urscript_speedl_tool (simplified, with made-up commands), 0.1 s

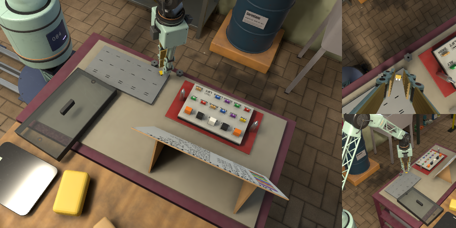R 46 872 705, 0 100 0, 39 0 -92, 25. Base. Camera 1800, 7 87 49, 100 -8 0

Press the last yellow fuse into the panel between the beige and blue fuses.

speedl(in_tool([0.000, 0.000, 0.059, 0.00, 0.00, 0.00]), a=5)
rq_move(218)
set_base([0.000, 0.000, 0.00])
